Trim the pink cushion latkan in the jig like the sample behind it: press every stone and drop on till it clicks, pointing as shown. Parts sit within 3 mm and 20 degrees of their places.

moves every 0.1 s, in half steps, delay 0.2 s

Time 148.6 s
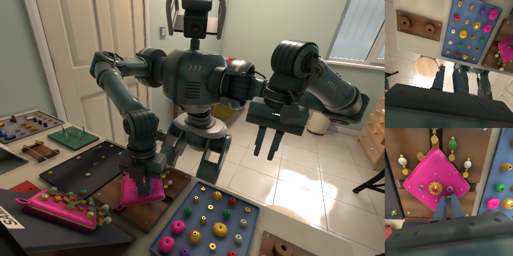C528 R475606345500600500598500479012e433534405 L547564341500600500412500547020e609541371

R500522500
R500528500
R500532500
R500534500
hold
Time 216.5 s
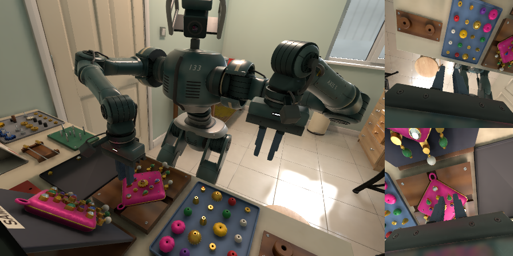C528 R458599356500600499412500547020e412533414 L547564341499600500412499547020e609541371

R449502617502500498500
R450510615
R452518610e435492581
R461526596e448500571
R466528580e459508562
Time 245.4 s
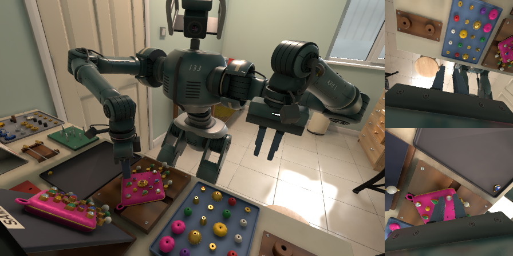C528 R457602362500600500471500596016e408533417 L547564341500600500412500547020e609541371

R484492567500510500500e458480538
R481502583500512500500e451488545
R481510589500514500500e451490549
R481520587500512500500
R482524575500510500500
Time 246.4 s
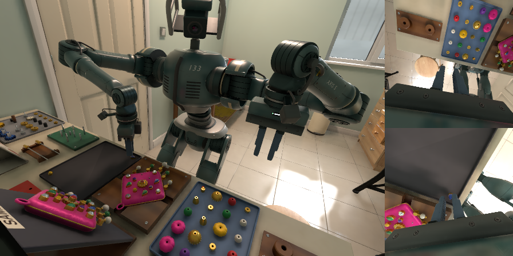C528 R450607393500600499486501599016e391530434 L547564341500600500412500547020e609541371

R500502500
hold
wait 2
R500506500
R500512502500502502500
R500516502
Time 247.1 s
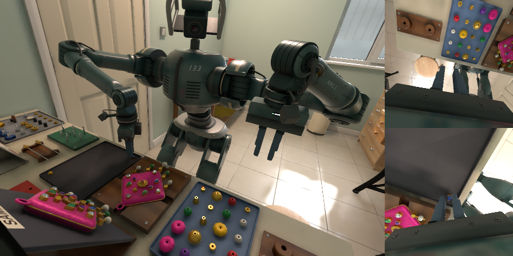C528 R450608394500600500486500599016e391530434 L547564341500600500412500547020e609541371

R500518500
R498516500
R498512500
R500508500
hold
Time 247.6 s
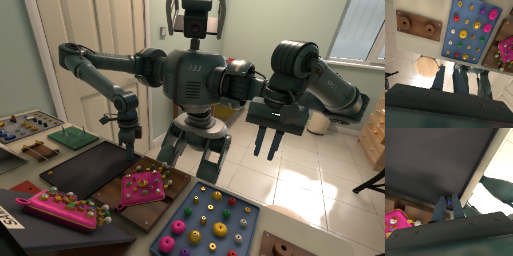C528 R450612394499600500487500599016e391532433 L547564341500600500412500547020e609541371

R500502500
R500500500500500500483
hold
R500500500
hold
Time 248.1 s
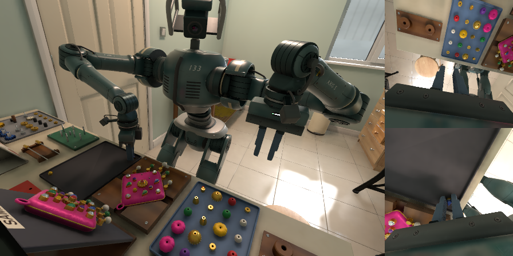C528 R450613394499600500487500599013e391533433 L547564341500600500412500547020e609541371

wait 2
R500488500
R500474500500502500500
R504462494500510500500
R509460486500522500500
R513462477500540500500e517474487
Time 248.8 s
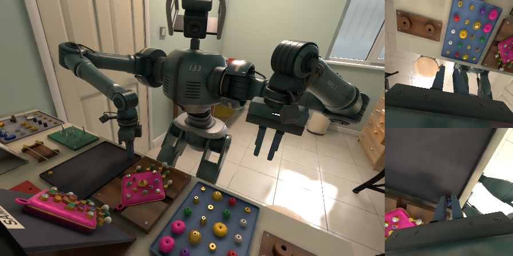C528 R450608393499600500490500600012e391530433 L547564341500600500412500547020e609541371

R522466467500560500500e525474477
R528472458500576500500e532480470
R533482450500590500500e538486464
R535492444498600500500e544488460
R535500442498604500500
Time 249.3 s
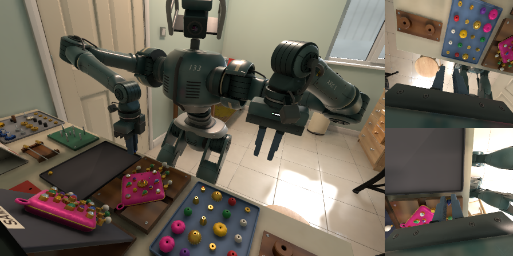C528 R456600384499600501547500588012e398525427 L547564341500600500412500547020e609541371

R535504444498602500500
R533508448498596500500
R531510456498584500500
R524510463498570498500
R518508473498550500500
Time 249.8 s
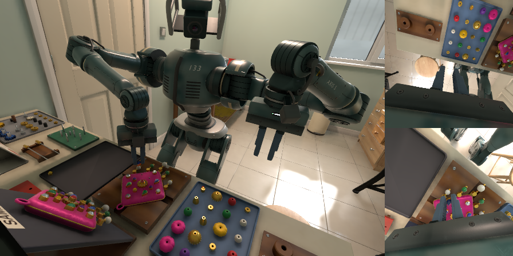C528 R465601370499600500598501520012e411525417 L547564341500600500412500547020e609541371

R509508482500532500500
R504506492500516500500
hold
R500502500
hold
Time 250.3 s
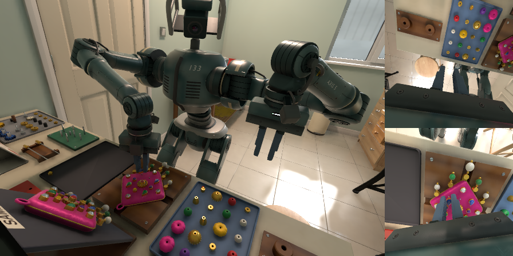C528 R468603366500600500600500492012e415526414 L546564341500600500412500547020e609541371

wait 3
R500504502
R498508504500498498500
R498510502
R500510500
R500510500
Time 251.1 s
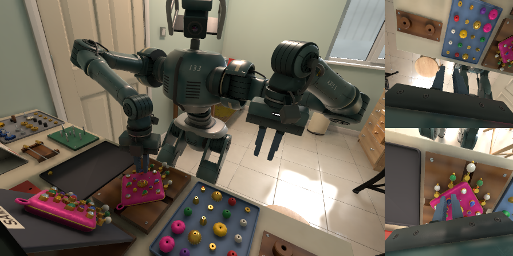C528 R468604366500600500600500494012e414527414 L547564341500600500412500547020e609541371

R500510500
R500512500
R500514500e506498496
R500520500e506500496
R500526500e502512496
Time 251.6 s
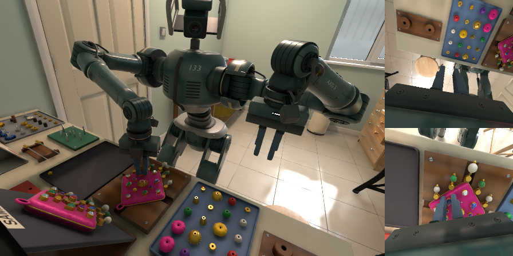C528 R468606366500600500600500493012e415527414 L547564341500600500412500547020e609541371

R500530502
R500532500
R500534500502500500500
hold
hold
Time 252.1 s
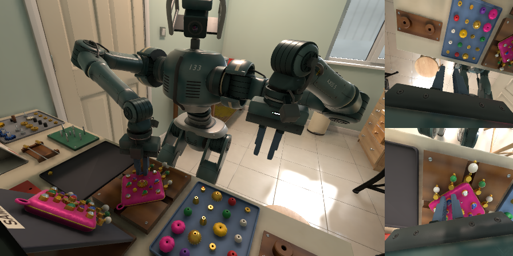C528 R468607366500600499600500493012e415527414 L547564341500600500412500547020e609541371

R500522502
R500512502
R500504502
R500498500
R500494500
R500492500
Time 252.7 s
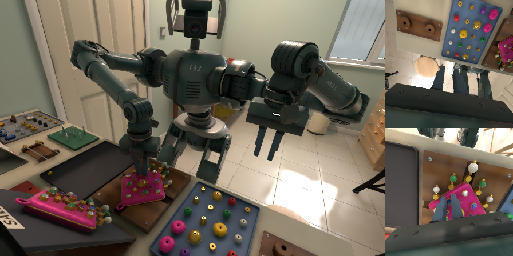C528 R468606366500600500600500493012e415527414 L547564341500600500412500547020e609541371

hold
hold
hold
R500502500
R500506500
hold
